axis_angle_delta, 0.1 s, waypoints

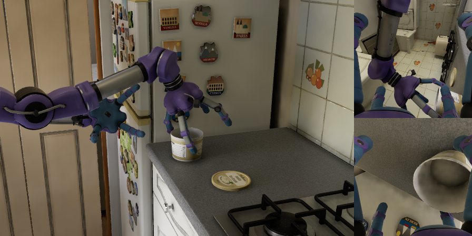R 917 -315 1053, 50 -5 -87, -54 76 -35, 184, tips 0 -102 179, 102 0 179, 0 102 179, -102 0 179. L 672 -189 1112, -14 -93 34, -75 -13 -65, 195, tips 0 110 179, 110 0 179, 0 -110 179, -110 0 179. Camera 161 -1419 1545, 49 81 -32, 86 -52 0

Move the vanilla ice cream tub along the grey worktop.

right position: 0.0 0.0 0.0; rotation: -0.19 0.90 -0.39 0.2; gripper: 17.8; thumb: 0.0 0.7 0.0; index: -0.6 0.0 0.0; middle: 0.0 -0.6 0.0; ring: 0.6 0.0 0.0
left position: 0.0 0.1 0.0; rotation: -0.02 -0.02 1.00 0.5
